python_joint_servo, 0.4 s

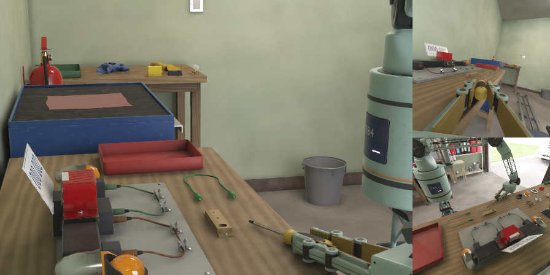R joints -67 83 71 -49 104 -19, 520 522 20, 41 -91 -7, -91 -42 -1, 31. Torso joints 265. Camera 909 1420 434, -21 -95 -23, -98 22 0
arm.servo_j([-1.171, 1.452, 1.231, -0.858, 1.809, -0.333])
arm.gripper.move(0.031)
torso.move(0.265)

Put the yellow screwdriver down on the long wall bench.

arm.servo_j([-1.171, 1.452, 1.232, -0.860, 1.808, -0.333])
arm.gripper.move(0.052)
